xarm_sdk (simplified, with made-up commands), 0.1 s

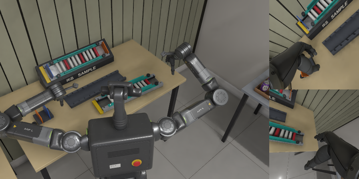R 474 -367 267, 0 0 -100, 100 0 0, 96, tips 15 -12 123, 21 106 124, 4 106 125, -13 107 122, -28 104 102. L 427 302 118, 1 0 -100, -94 -33 0, 35, tips 15 -22 124, 24 -71 126, 7 -72 125, -10 -40 66, -22 -40 59. Base. Camera -640 95 1260, 69 -15 -71, -19 -98 3
right.set_servo_cartesian([473.5, -367.3, 267.5, -179.8, -0.1, 90.0])
right.set_gripper_position(850)
right.move_thumb(15.0, -12.0, 123.1)
right.move_index(21.1, 105.6, 124.2)
right.move_middle(4.0, 106.3, 125.3)
right.move_ring(-12.5, 106.7, 121.6)
right.move_little(-28.1, 104.4, 102.2)
left.set_servo_cartesian([427.3, 302.0, 118.5, -179.8, -0.4, -70.7])
left.set_gripper_position(306)
left.move_thumb(15.2, -22.2, 124.1)
left.move_index(23.8, -71.4, 125.6)
left.move_middle(6.6, -72.0, 125.3)
left.move_ring(-9.6, -40.2, 65.6)
left.move_little(-21.5, -39.6, 59.1)
base.move(0.0, 0.0, 0.0)

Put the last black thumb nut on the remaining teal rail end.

right.set_servo_cartesian([473.4, -367.2, 267.4, -179.8, 0.0, 90.0])
right.move_thumb(14.9, -12.0, 123.1)
left.set_servo_cartesian([407.6, 361.3, 119.4, -180.1, 0.1, -63.3])
left.set_gripper_position(304)
left.move_thumb(15.3, -22.2, 124.1)
left.move_index(23.8, -71.5, 125.6)
left.move_middle(6.8, -71.6, 125.5)
left.move_ring(-9.7, -40.2, 65.5)
left.move_little(-21.4, -39.6, 58.8)
